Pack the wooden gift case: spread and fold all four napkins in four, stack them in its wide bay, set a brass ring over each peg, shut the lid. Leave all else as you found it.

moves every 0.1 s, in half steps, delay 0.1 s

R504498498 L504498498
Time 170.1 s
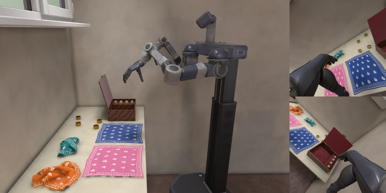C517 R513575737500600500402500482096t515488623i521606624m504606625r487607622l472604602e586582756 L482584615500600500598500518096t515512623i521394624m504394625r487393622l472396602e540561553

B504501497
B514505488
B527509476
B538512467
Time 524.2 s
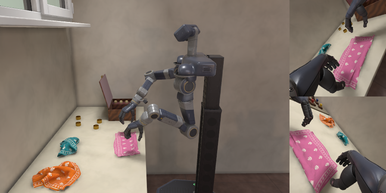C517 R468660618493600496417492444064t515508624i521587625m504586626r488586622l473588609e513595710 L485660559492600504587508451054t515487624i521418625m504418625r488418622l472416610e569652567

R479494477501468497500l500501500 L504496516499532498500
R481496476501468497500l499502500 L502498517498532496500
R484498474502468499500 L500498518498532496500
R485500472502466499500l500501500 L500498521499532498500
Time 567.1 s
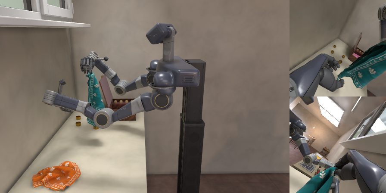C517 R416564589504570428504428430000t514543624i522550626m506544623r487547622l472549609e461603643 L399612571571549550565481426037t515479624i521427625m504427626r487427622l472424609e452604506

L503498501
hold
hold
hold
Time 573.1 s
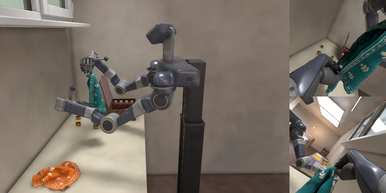C517 R416564589504570428504428430000t514543624i522550626m506544623r487547622l472549609e461603643 L414618584579541546553493416000t515464626i521448626m504450627r487452621l472447610e459616513

Lt501488497i499507498m501505498
Lt503473489i498515494m501509495
Lt505460479i497522489m501513492
L502496495t506455475i496524488m501515491
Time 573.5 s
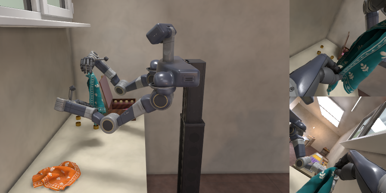C517 R416564589504570428504428430000t514543624i522550626m506544623r487547622l472549609e461603643 L414618584579541546553493416000t515463626i522450626m504450627r487453621l472451610e459616513

L502496490501498502500
L500494484500494504500i496525487
L498492479499490507500
L497490472498488508500
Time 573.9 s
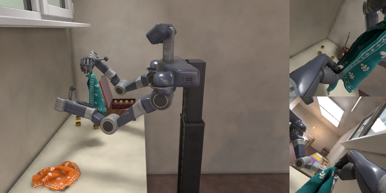C517 R416564589504570428504428430000t514543624i522550626m506544623r487547622l472549609e461603643 L414618582576543549556494417000t515463626i522450626m505449627r487453621l472452610e460618511

L496490468498488508500
L495488466497486511500e507516471
L495488466497486511500
L495488466498486508500
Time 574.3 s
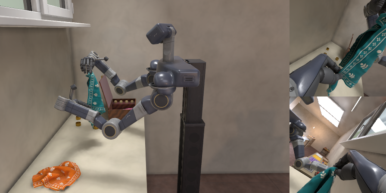C517 R416564589504570428504428430000t514543624i522550626m506544623r487547622l472549609e461603643 L412616576567549555565496424000t515462625i522449626m505449627r487453621l472452610e462623505

L495490469498486508500
L496490471496486509500
L497490472496488509500
L497492477497490506500
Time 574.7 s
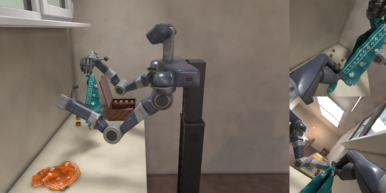C517 R416564589504570428504428430000t514543624i522550626m506544623r487547622l472549609e461603643 L410614570558555560573499431000t515462625i522449626m505449627r487453621l472452610e464626502

L498494483497492504500
L501496488499496503500
hold
hold
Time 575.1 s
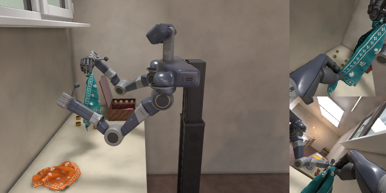C517 R416564589504570428504428430000t514543624i522550626m506544623r487547622l472549609e461603643 L409613566554557562576500435000t515462625i522449626m505449627r487453621l472452610e465627500

hold
L501498502t506458476i497524488m500515491l500499500
L499500503501502497500t503470485i498513493m499507494r500494501l499495500
L497500504501504497500t501493496i499495500m499491500r499485501l498484501
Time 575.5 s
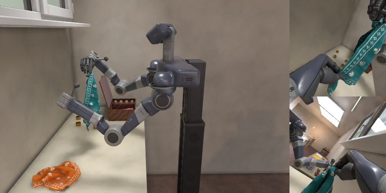C517 R416564589504570428504428430000t514543624i522550626m506544623r487547622l472549609e461603643 L409613567555557562575499434000t515462625i521449626m504449627r487452621l472450610e464626501

L497500506503506496500t500509499i500491499m500490498r500484501l499479501
L496500509502506495500t500513500i500485500m501487499r501490499l501485500
L496500509502506495500t500516501i500486499m500489499r501492500
L494502510502506495500t500507501i500492500m500493500l501499499
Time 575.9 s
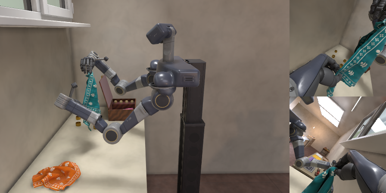C517 R416564589504570428504428430000t514543624i522550626m506544623r487547622l472549609e461603643 L408613569559554560573498431017t515469624i521437626m504438625r487438622l472432610e462623502

L494502510502506492500i500499500m500498500r500496500
L493500508502506492500t500499500
L493502508502506495500
L496502509502506495500
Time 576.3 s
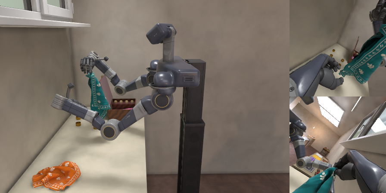C517 R416564589504570428504428430000t514543624i522550626m506544623r487547622l472549609e461603643 L406614571564550558569495428025t515473625i521433625m504434625r488433621l472431610e459619504

L498500508502506495500
L497500504
L499498503501502497500
hold
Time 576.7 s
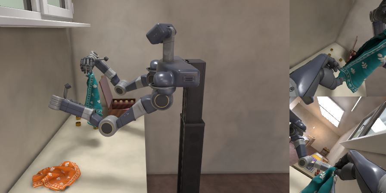C517 R416564589504570428504428430000t514543624i522550626m506544623r487547622l472549609e461603643 L405614573568547556566493425024t515473624i521434625m504434625r488433621l472431610e457616506

hold
hold
hold
hold
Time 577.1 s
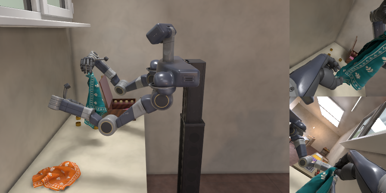C517 R416564589504570428504428430000t514543624i522550626m506544623r487547622l472549609e461603643 L405614573569546556566493425024t515473624i521434625m504434625r488433621l472431610e457615506

hold
hold
hold
hold
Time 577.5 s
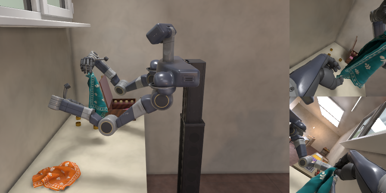C517 R416564589504570428504428430000t514543624i522550626m506544623r487547622l472549609e461603643 L405614573569546556566493425024t515473624i521434625m504434625r488433621l472431610e457615506

hold
hold
hold
hold
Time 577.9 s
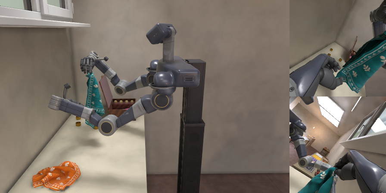C517 R416564589504570428504428430000t514543624i522550626m506544623r487547622l472549609e461603643 L405614573569546556566493425024t515473624i521434625m504434625r488433621l472431610e457615506

hold
hold
hold
hold
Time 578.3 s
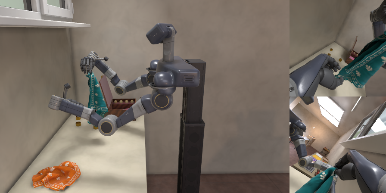C517 R416564589504570428504428430000t514543624i522550626m506544623r487547622l472549609e461603643 L405614573569546556566493425024t515473624i521434625m504434625r488433621l472431610e457615506

hold
hold
hold
hold
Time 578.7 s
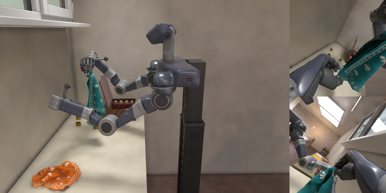C517 R416564589504570428504428430000t514543624i522550626m506544623r487547622l472549609e461603643 L405614573569546556566493425024t515473624i521434625m504434625r488433621l472431610e457615506

hold
hold
hold
hold
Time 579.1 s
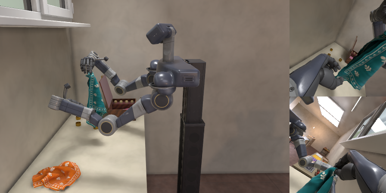C517 R416564589504570428504428430000t514543624i522550626m506544623r487547622l472549609e461603643 L405614573569546556566493425024t515473624i521434625m504434625r488433621l472431610e457615506

hold
hold
hold
hold
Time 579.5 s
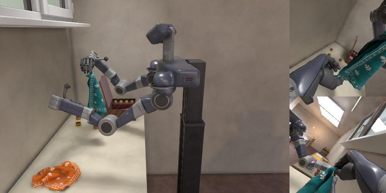C517 R416564589504570428504428430000t514543624i522550626m506544623r487547622l472549609e461603643 L405614573569546556566493425024t515473624i521434625m504434625r488433621l472431610e457615506

hold
hold
hold
hold
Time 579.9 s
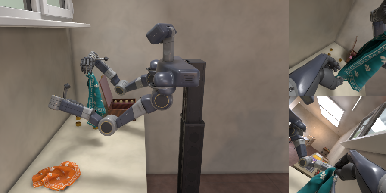C517 R416564589504570428504428430000t514543624i522550626m506544623r487547622l472549609e461603643 L405614573569546556566493425024t515473624i521434625m504434625r488433621l472431610e457615506

hold
hold
hold
hold
